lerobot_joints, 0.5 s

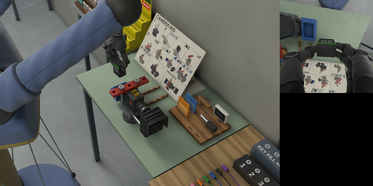R joints 124 0 -113 112 -57 23 86, 574 191 178, 1 -1 -100, -43 90 -1, 50, tips 0 -37 176, 15 35 178, -15 36 178. Torso joints 628. Base. Camera 406 -1204 1342, 14 70 -70, 98 -20 -1
{"j1.pos": 123.5, "j2.pos": -0.4, "j3.pos": -112.9, "j4.pos": 111.6, "j5.pos": -57.3, "j6.pos": 22.5, "j7.pos": 86.2, "grip.pos": 33, "thumb_x.pos": 0.0, "thumb_y.pos": -36.7, "thumb_z.pos": 176.0, "index_x.pos": 15.2, "index_y.pos": 35.4, "index_z.pos": 177.8, "middle_x.pos": -15.2, "middle_y.pos": 35.5, "middle_z.pos": 177.7, "t1.pos": 628.1, "forward.pos": 0.0, "left.pos": 0.0, "turn_left.pos": 0.0}

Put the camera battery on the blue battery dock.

{"j1.pos": 129.6, "j2.pos": 3.4, "j3.pos": -117.4, "j4.pos": 117.6, "j5.pos": -51.9, "j6.pos": 24.2, "j7.pos": 41.1, "grip.pos": 23, "thumb_x.pos": 0.0, "thumb_y.pos": -9.1, "thumb_z.pos": 167.1, "index_x.pos": 15.2, "index_y.pos": 13.5, "index_z.pos": 171.8, "middle_x.pos": -15.2, "middle_y.pos": 14.6, "middle_z.pos": 171.8, "t1.pos": 628.1, "forward.pos": 0.0, "left.pos": 0.0, "turn_left.pos": 0.0}
